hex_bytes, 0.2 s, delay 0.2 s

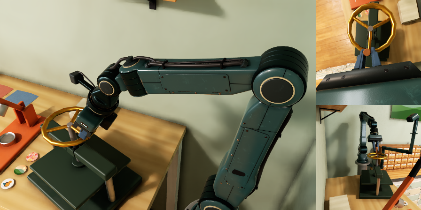R -183 555 527, -43 88 19, 40 0 92, 17. Camera 843, 0 66 75, 100 0 0

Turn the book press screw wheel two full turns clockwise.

87273084B8338007A1FFF
